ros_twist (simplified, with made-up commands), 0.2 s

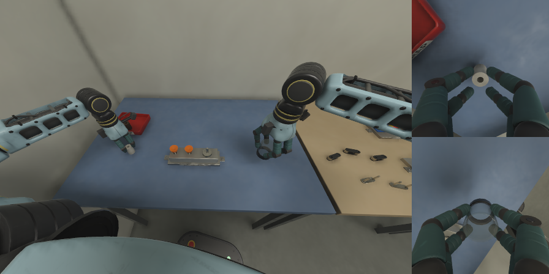R 432 -98 158, 0 0 -100, -79 -62 0, 27, tips 19 -22 130, 19 22 130, -19 21 130, -19 -20 130. L 373 441 52, 0 -1 -100, -46 -89 1, 18, tips 19 17 131, 19 -17 131, -19 -18 131, -19 17 131. Base. Camera 127 22 522, 62 17 -77, 27 -96 0

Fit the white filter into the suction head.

right_twist: {linear: {x: 0.000, y: 0.000, z: 0.000}, angular: {x: 0.00, y: 0.00, z: 0.00}}
right_gripper: {position: 0.012}
right_thumb: {thumb_x: 0.000, thumb_y: 0.000, thumb_z: 0.000}
right_index: {index_x: 0.000, index_y: 0.000, index_z: 0.000}
right_middle: {middle_x: 0.000, middle_y: 0.000, middle_z: 0.000}
right_ring: {ring_x: 0.000, ring_y: 0.000, ring_z: 0.000}
left_twist: {linear: {x: 0.001, y: -0.001, z: -0.060}, angular: {x: 0.00, y: 0.00, z: 0.00}}
left_gripper: {position: 0.009}
left_thumb: {thumb_x: 0.000, thumb_y: -0.021, thumb_z: 0.000}
left_index: {index_x: 0.000, index_y: 0.018, index_z: 0.000}
left_middle: {middle_x: 0.000, middle_y: 0.015, middle_z: 0.000}
left_ring: {ring_x: 0.000, ring_y: -0.018, ring_z: 0.000}
cmd_vel: {linear: {x: 0.000, y: 0.000}, angular: {z: 0.00}}
